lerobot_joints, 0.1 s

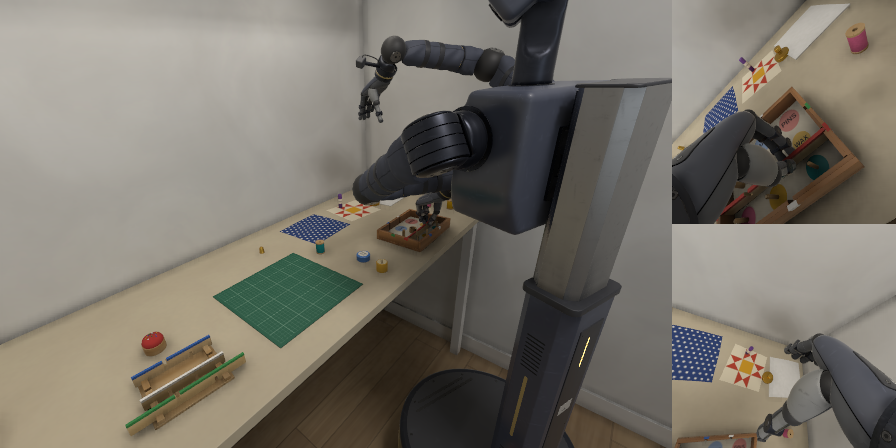R joints 113 10 -88 82 -103 88 -108, 577 40 402, 0 0 -100, 100 0 0, 96, tips 15 -12 123, 21 106 124, 4 106 125, -13 107 122, -28 104 102. L joints 59 -2 -96 99 24 -108 112, 412 -91 39, 3 4 -100, -96 -26 -4, 0, tips 15 -39 125, 24 -55 126, 6 -53 125, -11 -43 56, -22 -42 51. Torso joints 709. Base. Camera -394 664 542, 82 -39 -42, -46 -89 -6
{"right_j1.pos": 113.2, "right_j2.pos": 10.0, "right_j3.pos": -87.5, "right_j4.pos": 81.9, "right_j5.pos": -103.5, "right_j6.pos": 88.1, "right_j7.pos": -108.2, "right_grip.pos": 100, "right_thumb_x.pos": 14.9, "right_thumb_y.pos": -12.0, "right_thumb_z.pos": 123.1, "right_index_x.pos": 21.1, "right_index_y.pos": 105.6, "right_index_z.pos": 124.2, "right_middle_x.pos": 3.9, "right_middle_y.pos": 106.3, "right_middle_z.pos": 125.3, "right_ring_x.pos": -12.5, "right_ring_y.pos": 106.7, "right_ring_z.pos": 121.6, "right_little_x.pos": -28.2, "right_little_y.pos": 104.4, "right_little_z.pos": 102.2, "left_j1.pos": 59.5, "left_j2.pos": -1.7, "left_j3.pos": -96.5, "left_j4.pos": 99.3, "left_j5.pos": 23.6, "left_j6.pos": -108.4, "left_j7.pos": 111.6, "left_grip.pos": 0, "left_thumb_x.pos": 15.1, "left_thumb_y.pos": -38.8, "left_thumb_z.pos": 124.5, "left_index_x.pos": 23.6, "left_index_y.pos": -55.1, "left_index_z.pos": 125.6, "left_middle_x.pos": 5.8, "left_middle_y.pos": -53.0, "left_middle_z.pos": 125.2, "left_ring_x.pos": -10.5, "left_ring_y.pos": -43.3, "left_ring_z.pos": 55.7, "left_little_x.pos": -21.8, "left_little_y.pos": -41.6, "left_little_z.pos": 50.8, "t1.pos": 709.1, "forward.pos": 0.0, "left.pos": 0.0, "turn_left.pos": 0.0}

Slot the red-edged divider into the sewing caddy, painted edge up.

{"right_j1.pos": 113.2, "right_j2.pos": 10.0, "right_j3.pos": -87.5, "right_j4.pos": 81.8, "right_j5.pos": -103.5, "right_j6.pos": 88.1, "right_j7.pos": -108.2, "right_grip.pos": 100, "right_thumb_x.pos": 14.9, "right_thumb_y.pos": -12.0, "right_thumb_z.pos": 123.1, "right_index_x.pos": 21.1, "right_index_y.pos": 105.6, "right_index_z.pos": 124.3, "right_middle_x.pos": 3.9, "right_middle_y.pos": 106.3, "right_middle_z.pos": 125.3, "right_ring_x.pos": -12.6, "right_ring_y.pos": 106.7, "right_ring_z.pos": 121.6, "right_little_x.pos": -28.2, "right_little_y.pos": 104.3, "right_little_z.pos": 102.2, "left_j1.pos": 59.2, "left_j2.pos": -1.7, "left_j3.pos": -96.7, "left_j4.pos": 99.0, "left_j5.pos": 23.3, "left_j6.pos": -108.1, "left_j7.pos": 111.7, "left_grip.pos": 0, "left_thumb_x.pos": 14.6, "left_thumb_y.pos": -52.0, "left_thumb_z.pos": 119.7, "left_index_x.pos": 22.5, "left_index_y.pos": -49.4, "left_index_z.pos": 123.5, "left_middle_x.pos": 5.9, "left_middle_y.pos": -44.9, "left_middle_z.pos": 121.6, "left_ring_x.pos": -10.8, "left_ring_y.pos": -43.6, "left_ring_z.pos": 55.3, "left_little_x.pos": -21.4, "left_little_y.pos": -41.5, "left_little_z.pos": 50.8, "t1.pos": 709.1, "forward.pos": 0.1, "left.pos": 0.0, "turn_left.pos": 0.0}
